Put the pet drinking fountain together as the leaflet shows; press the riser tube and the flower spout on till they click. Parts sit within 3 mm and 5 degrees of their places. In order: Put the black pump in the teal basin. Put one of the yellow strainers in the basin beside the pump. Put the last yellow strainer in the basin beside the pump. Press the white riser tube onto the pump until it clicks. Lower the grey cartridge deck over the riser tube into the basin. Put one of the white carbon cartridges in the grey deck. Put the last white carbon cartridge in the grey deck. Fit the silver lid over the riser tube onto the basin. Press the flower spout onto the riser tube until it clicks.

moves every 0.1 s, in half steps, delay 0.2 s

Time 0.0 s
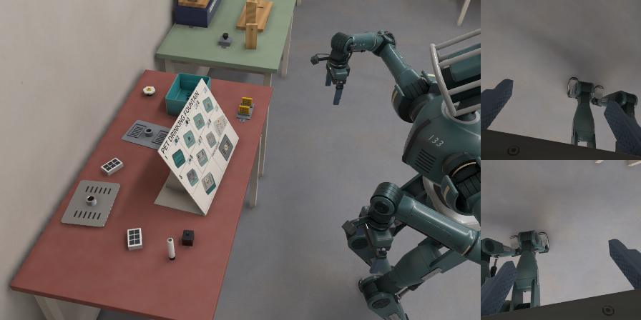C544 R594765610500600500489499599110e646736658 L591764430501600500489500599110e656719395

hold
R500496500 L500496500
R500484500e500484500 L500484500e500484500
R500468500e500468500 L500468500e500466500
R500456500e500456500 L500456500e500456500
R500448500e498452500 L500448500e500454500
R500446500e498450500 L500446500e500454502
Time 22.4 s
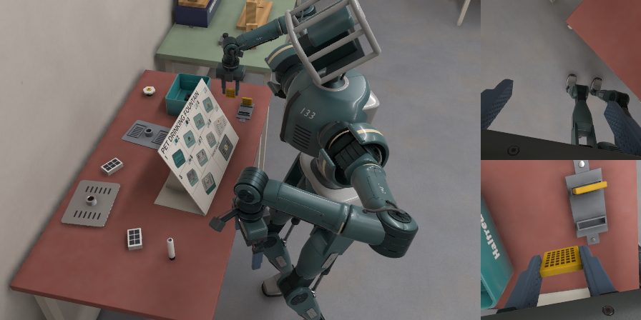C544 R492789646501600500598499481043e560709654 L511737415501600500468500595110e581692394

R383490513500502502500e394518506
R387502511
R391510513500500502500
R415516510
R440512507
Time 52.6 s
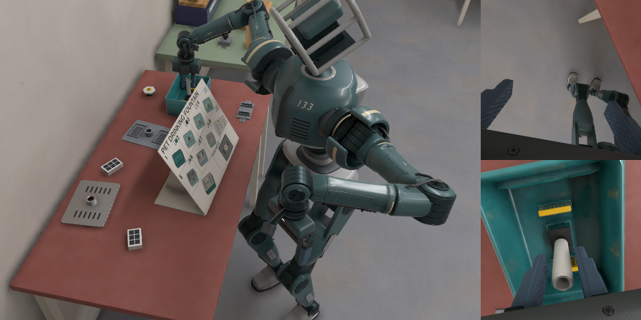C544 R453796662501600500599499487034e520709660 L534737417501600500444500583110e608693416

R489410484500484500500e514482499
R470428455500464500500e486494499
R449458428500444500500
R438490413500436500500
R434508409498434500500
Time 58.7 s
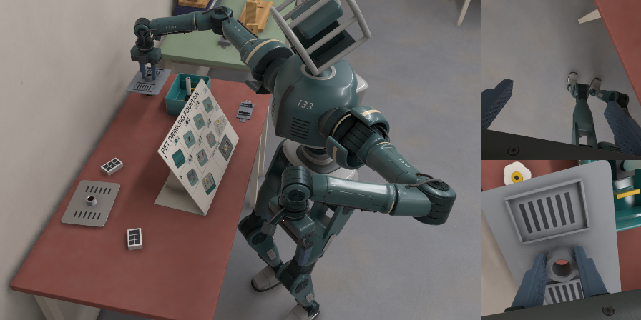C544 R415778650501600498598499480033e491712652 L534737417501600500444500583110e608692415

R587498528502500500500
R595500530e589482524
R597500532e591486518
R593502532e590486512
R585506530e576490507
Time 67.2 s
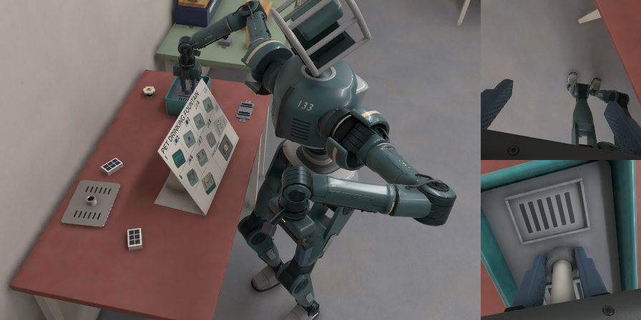C544 R453803663500600500598500481033e518710660 L534737417501600500444500583110e608693416

hold
hold
R500500500498500500516
hold
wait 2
R500500500
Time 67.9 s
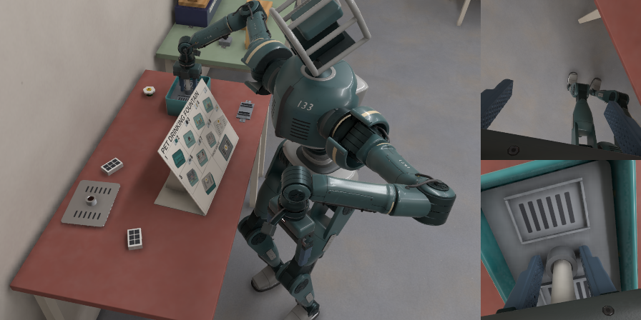C544 R453803663500600499598500481049e518710660 L534737417501600500444500583110e608693416

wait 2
R500474500
R500444500
R500414496
R495402486500498500540e526482499
R472424453500490500540
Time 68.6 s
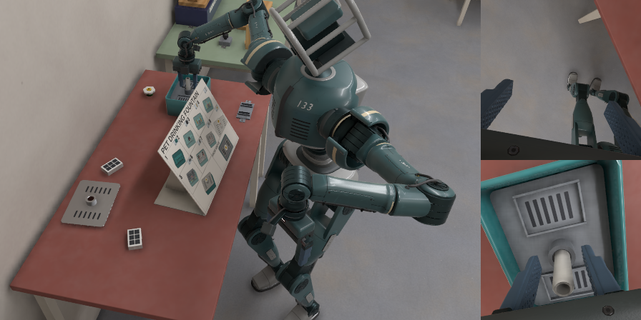C544 R453792663500600500598500481049e522706660 L534737417501600500444500583110e608693416

R449460420500478500540
R438488401500472498533
R436500397500470498500e426518493
R434506397500470500500
R436508397500470500500
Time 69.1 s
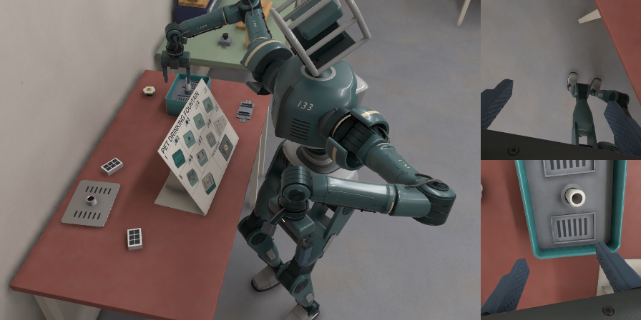C544 R440781642501600500600499500089e511707659 L534737417501600500444500583110e608693416

R438508399500472500500
R436508399498472500500
R436508399498470500500
R436508397500470500500
R436508397500470500500
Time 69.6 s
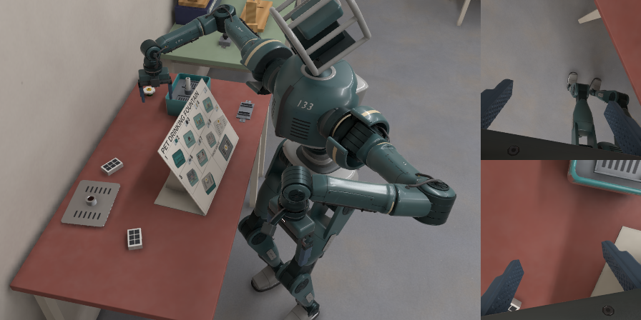C544 R423783614501600500596499528095e487712650 L534737417501600500444500583110e608693416

R438508399500470500500
R438508399500470500500
R436508397498472500500
R436508397498472502500
R438508399500472502500e436512403
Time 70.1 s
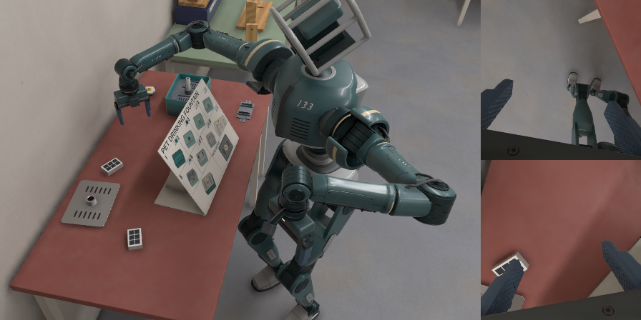C544 R406785586502600500584499554095e465720631 L534737417501600500444500583110e608693416

R440508401500470500500
R444506408500472500500
R455506426500478502500
R468504449498486502500
R483502475
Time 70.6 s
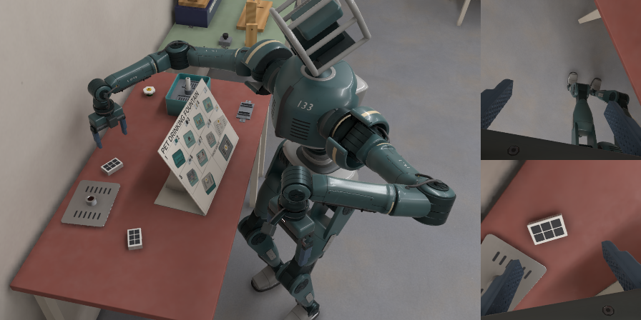C544 R390787561502600501568498573095e451723604 L534737417501600500444500583110e608693416

R494502494500498502500
hold
R500500502500500500500
hold
hold
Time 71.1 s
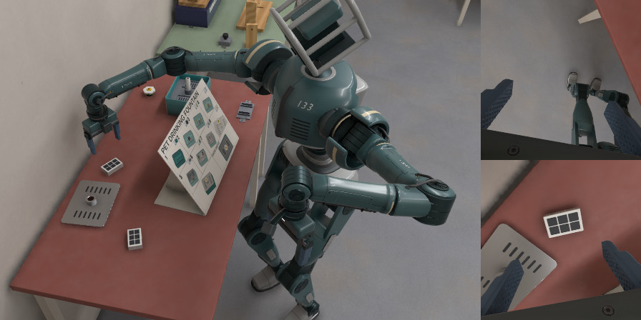C544 R388788558501600500566499575095e450724599 L534737417501600500444500583110e608693416

R500524502
R498548506
R498570510
R495580512
R497586512500502500500
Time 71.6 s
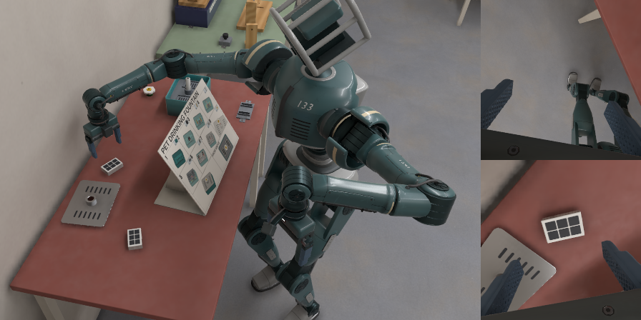C544 R388797559501600500566499575095e450728598 L534737417501600500444500583110e608693416

R498582510500502500486
R498568506
R500550502
R500528500
hold
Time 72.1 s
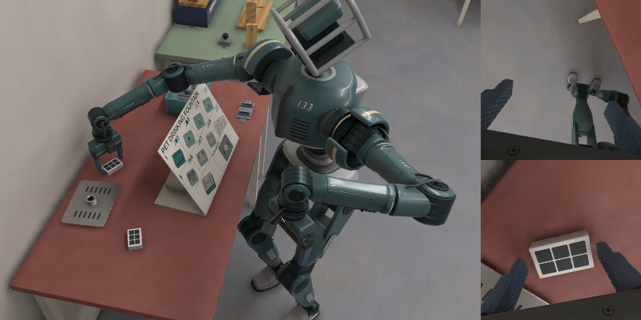C544 R387815561502600500566499575081e451736592 L534737417501600500444500583110e608693416

hold
hold
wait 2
R500500500500500500460
R500500500500500500460
R500500500500500500460
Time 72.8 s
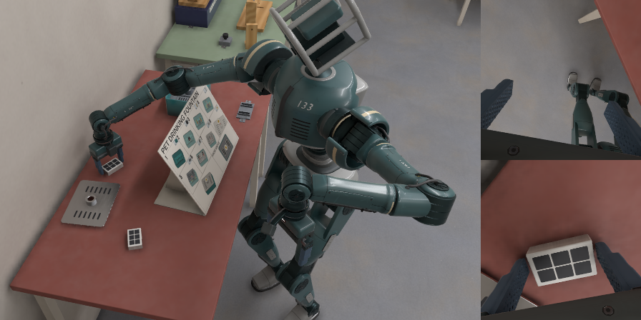C544 R387818561501600500566499575075e451738590 L534737417501600500444500583110e608693416

R500500500500500500490
R500500500500500500490
R500500500500500500490
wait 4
R506474510500502500500
R513448523500506500500
R526432549500514500500
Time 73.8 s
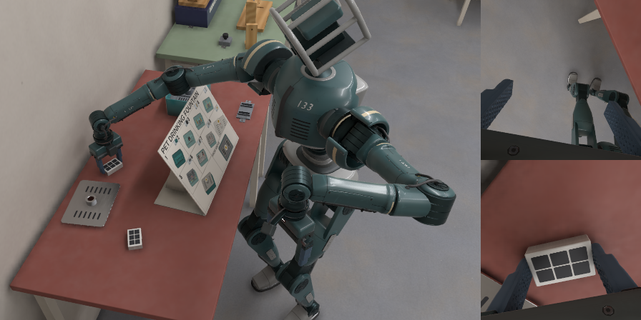C544 R388817561501600500566499575069e451738590 L534737417501600500444500583110e608693416

R541428572500520500500
R549430584500524500500
R554434590500526500500
R556438592500526498500
R556442594500526498500
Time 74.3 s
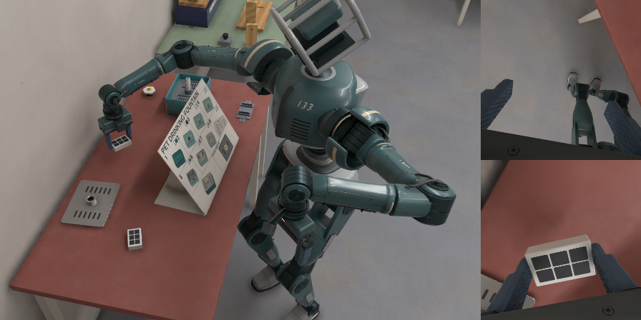C544 R397799578500600500578500563069e456727616 L534737417501600500444500583110e608693416

R556446596502526498500
R558450599502526500500
R560460601500526500500
R562468603500526498500
R562474603500526498500
